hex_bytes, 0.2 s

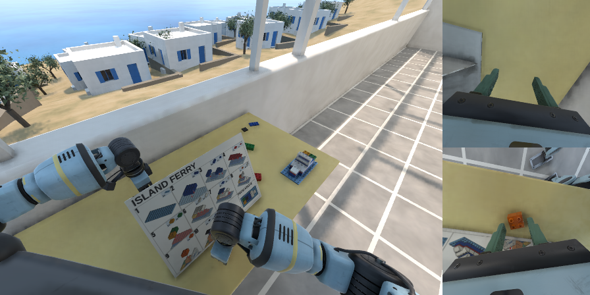R 16 608 163, 0 100 0, -44 0 -90, 46. L -290 560 351, 0 100 0, -68 0 74, 72. Base. Head 10 44. Camera 646, 0 69 72, 100 0 0

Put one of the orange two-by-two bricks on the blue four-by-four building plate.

8037F989780080080095D800800800800800800594800800800800800
